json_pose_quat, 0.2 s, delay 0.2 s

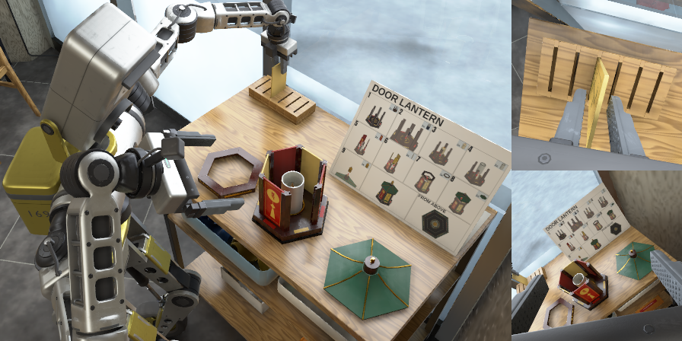R 322 -167 548, 73 49 -48, 43 -87 -24, 110. L 410 654 145, 5 12 -99, 74 -67 -4, 24. Base. Camera 410 -696 1133, -4 67 -74, 100 5 -1
{"right": {"position": [0.322, -0.167, 0.548], "rotation": [0.214, -0.850, -0.136, -0.462], "gripper": 0.110}, "left": {"position": [0.410, 0.654, 0.145], "rotation": [0.044, -0.912, -0.404, -0.048], "gripper": 0.024}, "base": [0.000, 0.000, 0.000]}

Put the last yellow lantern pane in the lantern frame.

{"right": {"position": [0.322, -0.167, 0.547]}, "left": {"position": [0.409, 0.653, 0.145], "gripper": 0.000}}
